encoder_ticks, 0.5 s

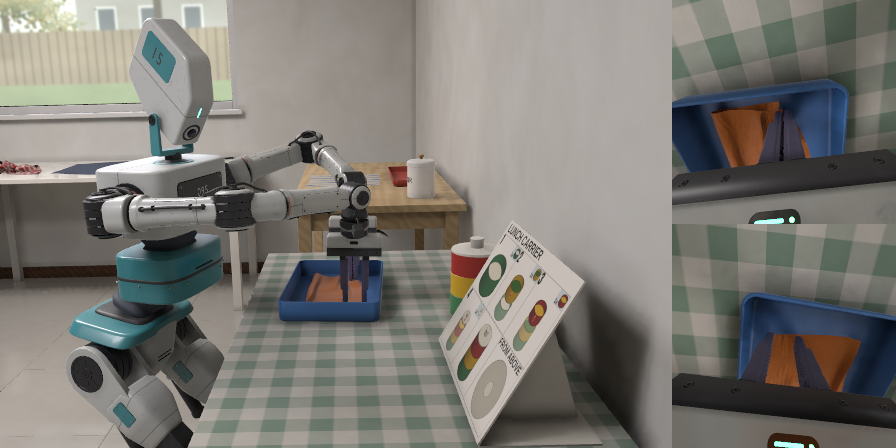R joints 94 -2 -95 55 -83 89 -50, 535 30 30, -1 0 -100, -96 -29 1, 34. L joints 114 52 -121 105 -76 73 -25, 452 254 19, 0 -6 -100, 96 29 -1, 2. Torso joints 211. Base. Camera 1054 -1425 571, -35 91 -22, 93 36 -3
3119,2025,966,2675,1105,3056,1481,34,3343,2637,677,3247,1178,2876,1758,2,211,0,0,2048

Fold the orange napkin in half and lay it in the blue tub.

3114,2021,964,2667,1102,3051,1475,39,3341,2638,675,3247,1176,2874,1758,1,211,0,0,2048
